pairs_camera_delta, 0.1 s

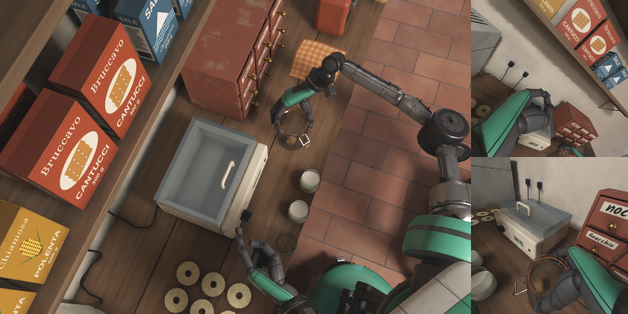R 172 -97 1315, 7 75 66, -100 1 8, 83, tips 15 -1 125, 20 96 125, 5 96 125, -12 92 121, -27 93 108. L 69 163 909, 13 -86 50, 98 5 -18, 0, tips 34 -78 95, 29 -110 122, 5 -41 64, -10 -37 59, -22 -37 55. Camera 1305, -8 -35 -93

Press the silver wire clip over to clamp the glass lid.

R: position x=-1 y=+3 z=-3 rotation rx=+0.8 ry=+3.4 rz=+9.1 grip=-15 thumb thumb_x=+1 thumb_y=+30 thumb_z=+1 index index_x=-1 index_y=-19 index_z=+2 middle middle_x=+0 middle_y=-13 middle_z=+0 ring ring_x=+0 ring_y=-3 ring_z=+0 little little_x=+0 little_y=+2 little_z=+0 | L: position x=+37 y=-15 z=+37 rotation rx=-1.2 ry=+2.4 rz=+1.9 thumb thumb_x=+0 thumb_y=-1 thumb_z=+0 index index_x=+0 index_y=+0 index_z=+0 middle middle_x=+0 middle_y=+0 middle_z=+0 ring ring_x=+0 ring_y=+0 ring_z=+0 little little_x=+0 little_y=+0 little_z=+1
